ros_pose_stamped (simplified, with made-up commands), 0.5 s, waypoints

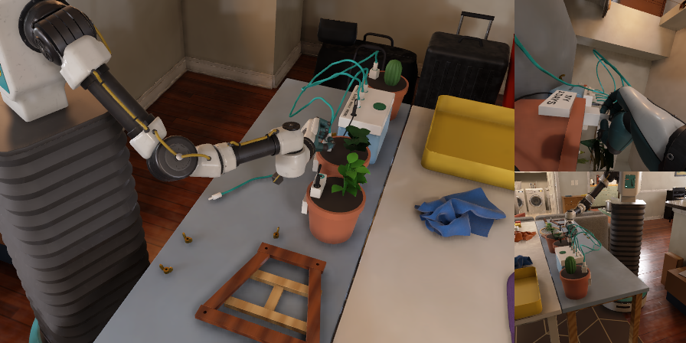R 577 -431 958, 88 -30 -36, 41 86 29, 0, tips 9 39 103, 18 59 107, 7 45 63, -10 43 56, -22 41 51. Base. Camera -434 -1177 1844, 54 56 -63, 73 -68 2
pose: {position: {x: 0.5767, y: -0.4307, z: 0.9581}, orientation: {x: 0.261, y: 0.784, z: -0.001, w: 0.564}}
gripper: {position: 0.0000}
thumb: {thumb_x: 0.0095, thumb_y: 0.0392, thumb_z: 0.1034}
index: {index_x: 0.0183, index_y: 0.0592, index_z: 0.1073}
middle: {middle_x: 0.0067, middle_y: 0.0450, middle_z: 0.0629}
ring: {ring_x: -0.0101, ring_y: 0.0433, ring_z: 0.0559}
little: {little_x: -0.0217, little_y: 0.0415, little_z: 0.0508}
base: {forward: 0.0000, left: 0.0000, turn_left: 0.000}

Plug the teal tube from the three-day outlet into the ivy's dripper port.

pose: {position: {x: 0.5747, y: -0.4297, z: 0.9511}, orientation: {x: 0.240, y: 0.797, z: -0.044, w: 0.553}}
thumb: {thumb_x: 0.0218, thumb_y: 0.0628, thumb_z: 0.0858}
index: {index_x: 0.0255, index_y: 0.0298, index_z: 0.0854}
middle: {middle_x: 0.0068, middle_y: 0.0443, middle_z: 0.0625}
ring: {ring_x: -0.0101, ring_y: 0.0434, ring_z: 0.0554}
little: {little_x: -0.0210, little_y: 0.0406, little_z: 0.0514}
base: {forward: -0.0001, left: -0.0002, turn_left: 0.000}
